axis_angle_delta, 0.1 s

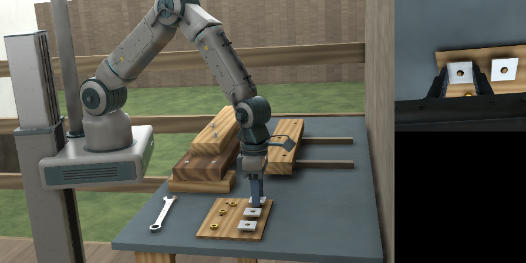R 488 -318 28, 0 1 -100, -24 -97 -1, 39. Base. Camera 403 -1550 553, -4 96 -27, 100 2 -8

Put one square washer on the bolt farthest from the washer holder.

position: 0.0 0.0 0.8; gripper: 0.0
base: 0.0 0.0 0.0
